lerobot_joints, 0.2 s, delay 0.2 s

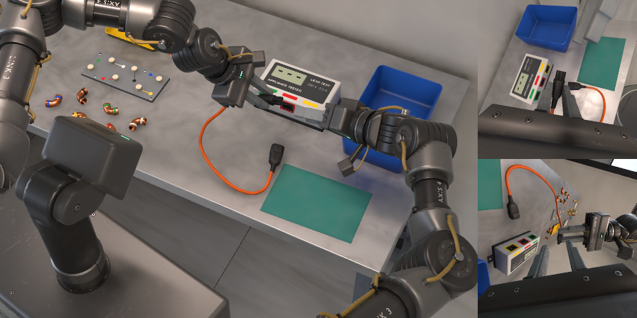R joints 72 15 -67 63 -51 29 100, 649 56 194, -5 93 -35, -58 26 77, 34. L joints 100 37 -107 103 -45 -11 77, 648 159 175, 45 -37 -81, -89 -31 -35, 19. Torso joints 776. Camera -153 -491 1400, 43 40 -81, 62 -78 -5
{"right_j1.pos": 71.7, "right_j2.pos": 14.9, "right_j3.pos": -66.8, "right_j4.pos": 62.7, "right_j5.pos": -51.1, "right_j6.pos": 28.5, "right_j7.pos": 100.3, "right_grip.pos": 31, "left_j1.pos": 100.3, "left_j2.pos": 36.8, "left_j3.pos": -106.7, "left_j4.pos": 103.0, "left_j5.pos": -45.4, "left_j6.pos": -10.6, "left_j7.pos": 77.5, "left_grip.pos": 17, "t1.pos": 776.2}

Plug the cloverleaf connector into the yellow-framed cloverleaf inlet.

{"right_j1.pos": 69.1, "right_j2.pos": 10.1, "right_j3.pos": -64.0, "right_j4.pos": 57.1, "right_j5.pos": -49.3, "right_j6.pos": 29.6, "right_j7.pos": 104.2, "right_grip.pos": 31, "left_j1.pos": 100.8, "left_j2.pos": 38.4, "left_j3.pos": -108.5, "left_j4.pos": 104.1, "left_j5.pos": -40.7, "left_j6.pos": -10.5, "left_j7.pos": 67.4, "left_grip.pos": 0, "t1.pos": 775.9}
